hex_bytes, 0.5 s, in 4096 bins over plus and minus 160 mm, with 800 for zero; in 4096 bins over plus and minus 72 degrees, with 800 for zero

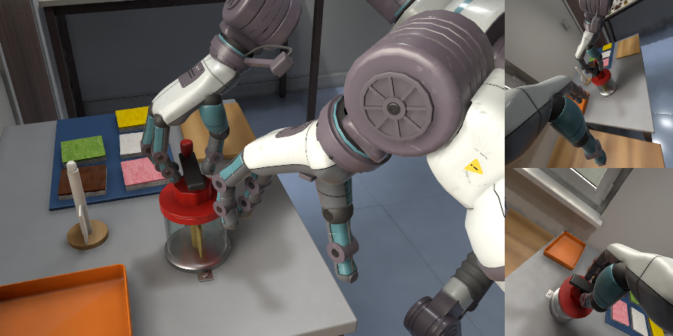R -94 427 639, 0 100 1, -97 0 -26, 31, tips 22 32 153, 30 84 155, 6 84 154. L 40 368 416, -1 100 0, 76 0 -65, 119, tips 22 14 152, 30 -130 154, 6 -130 154. Base. Camera 599, 0 56 83, 100 0 0

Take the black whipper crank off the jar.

800800800800800800ED28028298018007C78007FA7E17FE800800800800800800000800800800800800800800800800800800800
